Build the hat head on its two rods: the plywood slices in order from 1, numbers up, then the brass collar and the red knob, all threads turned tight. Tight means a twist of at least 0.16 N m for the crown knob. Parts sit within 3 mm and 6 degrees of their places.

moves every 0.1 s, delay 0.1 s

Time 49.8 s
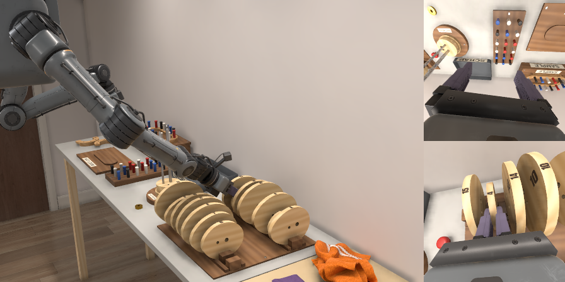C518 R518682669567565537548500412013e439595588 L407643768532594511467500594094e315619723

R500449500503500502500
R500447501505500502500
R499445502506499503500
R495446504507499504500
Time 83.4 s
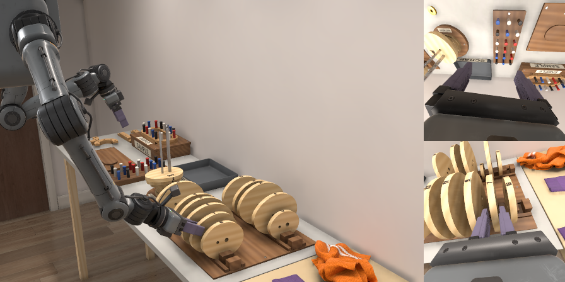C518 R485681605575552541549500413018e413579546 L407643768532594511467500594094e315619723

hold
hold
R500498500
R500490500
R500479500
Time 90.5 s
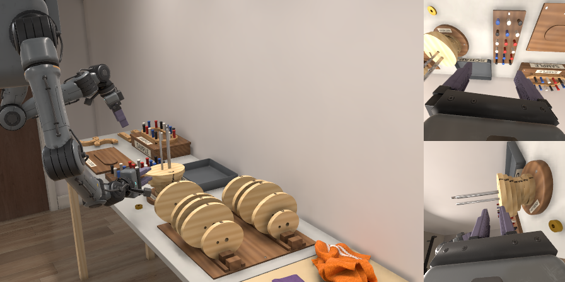C518 R439671699545506589506599491024e399615583 L407643768532594511467500594094e315619723

R524478474485500492500e525474467
R526480473484500492500
R529482472484500491500
R531485472484500491500
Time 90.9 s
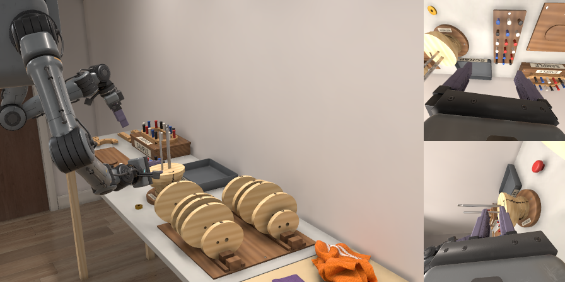C518 R450662687547520586518593468024e409605569 L407643768533594511467500594094e315619723

R534488471484500492500
R538490470485500492500
R541492470485500491500
R542496470484500491500
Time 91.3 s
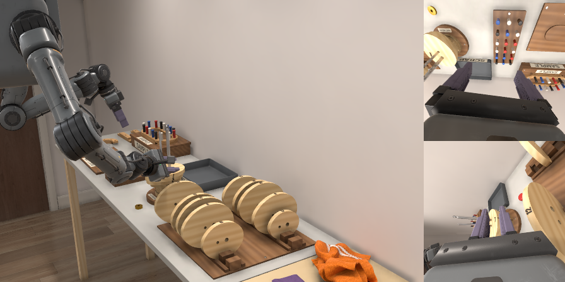C518 R466656675551533579530580448024e417593559 L407643768533594511467500594094e315619723

R544498470484501492500
R545499469484501492500
R545500469484500492500
R545502469485500492500
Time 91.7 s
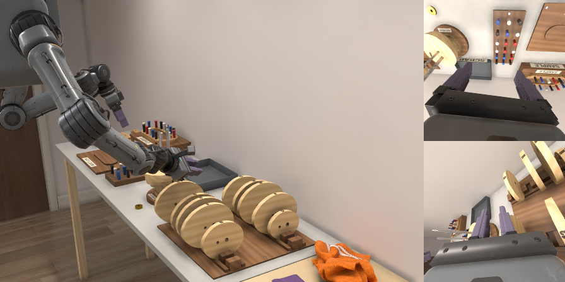C518 R486656662557543570540560431024e422584555 L407643768532594511467500594094e315619723

R544504468485501491500
R543507468484501491500
R542509468483500492500
R542512468484500492500
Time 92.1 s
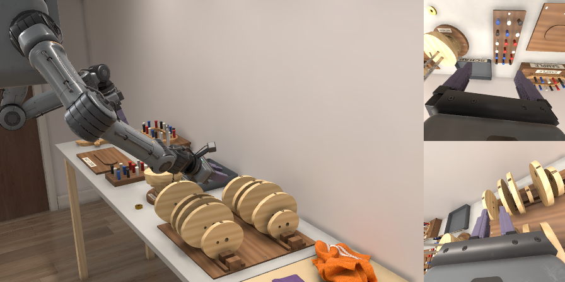C518 R506658649564550559546536419024e427580555 L407643768532594511467500594094e315619723

R541514467484501492500e512501510
R537516469485501492500e512503512
R532515473487500492500
R523513479490500494500
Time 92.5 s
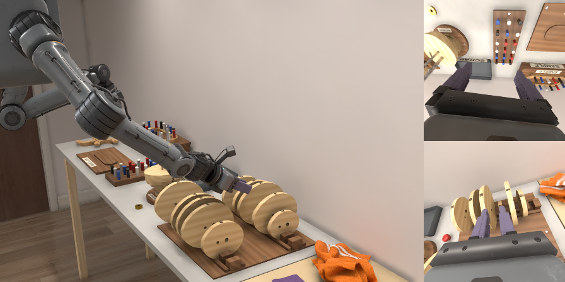C518 R524664635571553547549511413024e431580560 L407643768532594511467500594094e315619723

R515509486493501497500
R509505492496501498500
R505503496498500499500
hold
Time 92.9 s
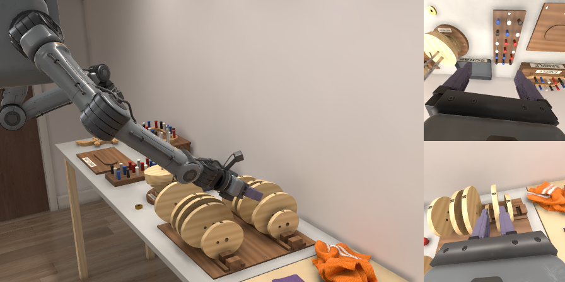C518 R530667630574553542549500413024e433582563 L407643768532594511467500594094e315619723

hold
hold
R501507501
R503514501
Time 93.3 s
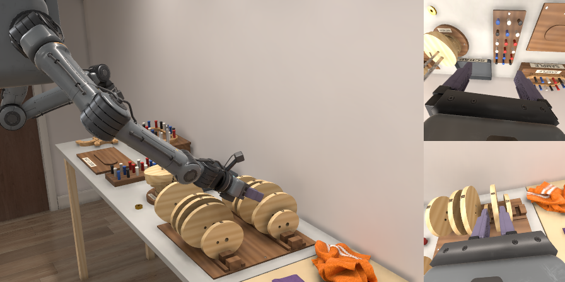C518 R530668630574553541549500413024e433583563 L407643768532594511467500594094e315619723

R503520503500501500500
R504523503
R504520502
R503513501
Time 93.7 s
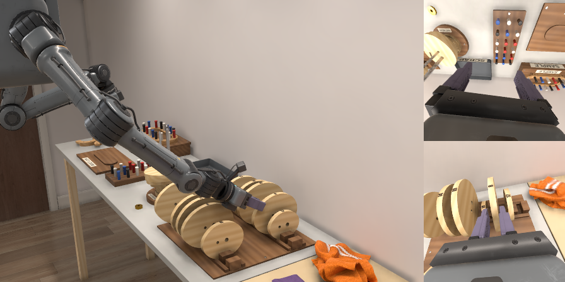C518 R532677631574553541548500412024e434588569 L407643768532594511467500594094e315619723

R502507500
hold
hold
R500499501500500501476
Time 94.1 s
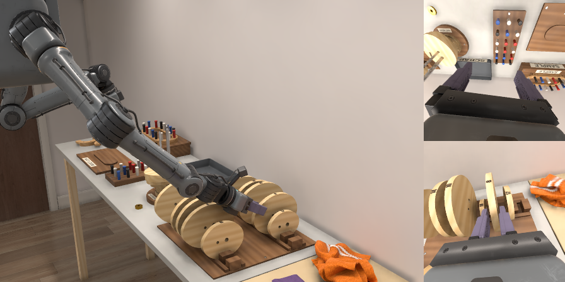C518 R533679631574553541548500412024e434590573 L407643768532594511467500594094e315619723

hold
hold
hold
hold
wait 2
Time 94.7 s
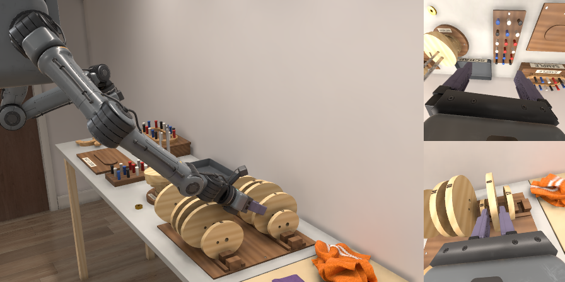C518 R533679631574554541548500412024e435590573 L407643768532594511467500594094e315619723

hold
hold
hold
R500499500
R500490500
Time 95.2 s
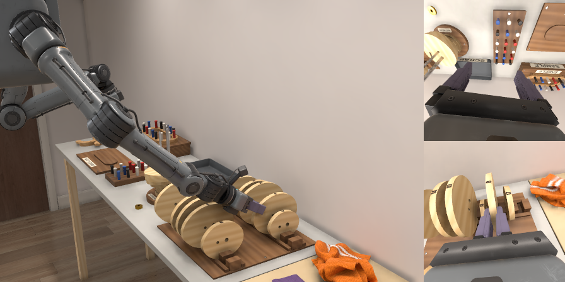C518 R533679631574554541548500412013e435590573 L407643768532594511467500594094e315619723

R500477500
R500462500502500500500
R499453502504500501500
R497448504507499503500
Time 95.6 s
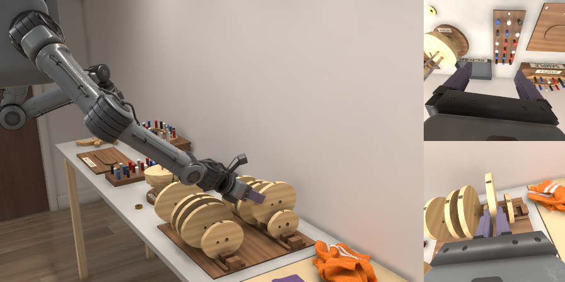C518 R532667631573554541548502412013e435585567 L407643768532594511467500594094e315619723

R494445507511499505500
R490445511514500507500
R485448516515500508500
R479454522516499508500
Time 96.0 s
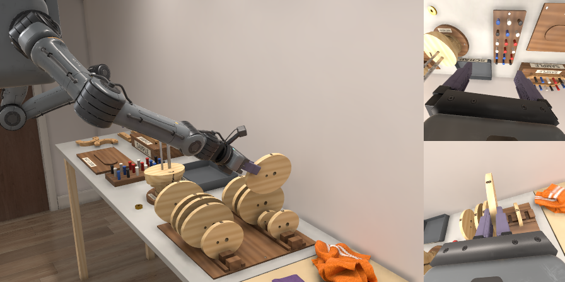C518 R528644635568554550547521414013e433572555 L407643768532594511467500594094e315619723

R474462527517499508500
R468471531517499509500
R465479534517499509500
R463486537518500509500
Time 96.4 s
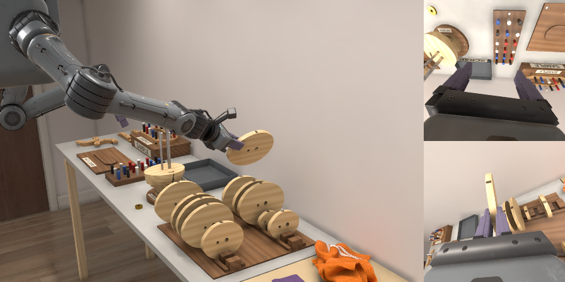C518 R515629647560549563543547423013e429565549 L407643768532594511467500594094e315619723

R460493539518500509500e497506500
R458495540517499508500
R459495540517499508500
R459496540517499509500
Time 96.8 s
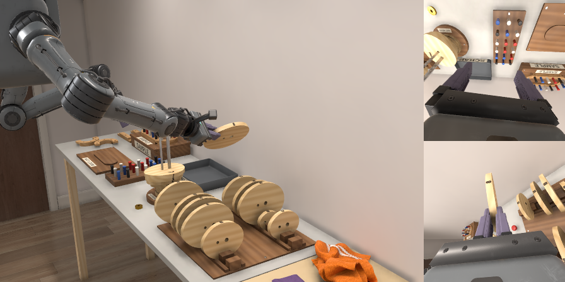C518 R497625663553539575535571438013e428568549 L407643768532594511467500594094e315619724

R459496540517500509500
R459496539517500509500
R458496539517499509500
R458496539517499508500
